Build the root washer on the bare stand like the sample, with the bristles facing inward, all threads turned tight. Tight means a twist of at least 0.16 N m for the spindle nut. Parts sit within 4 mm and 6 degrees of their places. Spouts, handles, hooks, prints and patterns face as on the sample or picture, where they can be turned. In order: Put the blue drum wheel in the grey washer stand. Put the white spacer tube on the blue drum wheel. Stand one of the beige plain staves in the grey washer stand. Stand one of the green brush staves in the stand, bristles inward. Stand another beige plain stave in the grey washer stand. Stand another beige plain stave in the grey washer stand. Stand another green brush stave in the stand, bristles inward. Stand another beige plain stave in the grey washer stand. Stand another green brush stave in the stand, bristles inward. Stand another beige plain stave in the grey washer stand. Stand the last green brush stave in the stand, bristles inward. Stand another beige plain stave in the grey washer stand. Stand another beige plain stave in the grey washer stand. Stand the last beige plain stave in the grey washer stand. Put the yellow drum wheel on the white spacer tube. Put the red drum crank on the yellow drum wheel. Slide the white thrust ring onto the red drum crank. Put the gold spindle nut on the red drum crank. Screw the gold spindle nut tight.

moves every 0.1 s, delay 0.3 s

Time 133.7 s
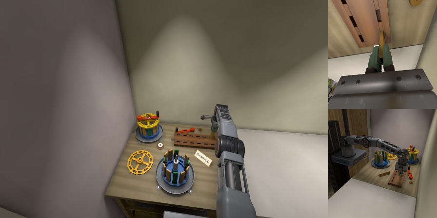C536 R597663405501600501512499599008e569605324

R498473498
R492469494500502501500
R485471488500504501500
R476478482500506500500
R469486475500508500500
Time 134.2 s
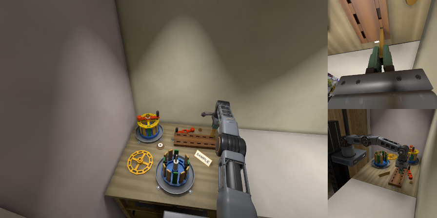C536 R596654404501600502512498599008e569602323

R462493470500509500500
R459498467499509500500
R457501466499509500500
R457501466499510501500
R457500465499510501500
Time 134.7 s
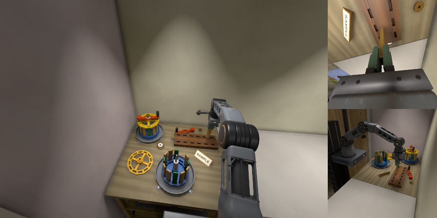C536 R583646394501600502524497597008e562575314

R458500466499510501500
R458500466499510500500
R458500467499509500500
R458500467499509501500
R458501467499510501500
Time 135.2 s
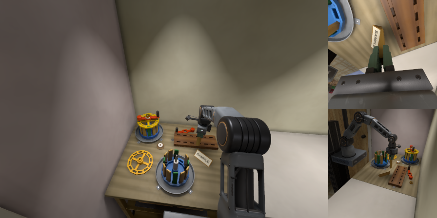C536 R558646375501600502542498591008e551558301

R461503469499509501500
R465505472499508500500
R473508479499506500500
R481510486500504500500
R489510492500502501500
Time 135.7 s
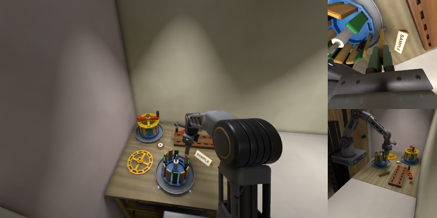C536 R539646360501600501555499583008e543549289

R496508497500501501500
R499505499
R500502500
hold
hold
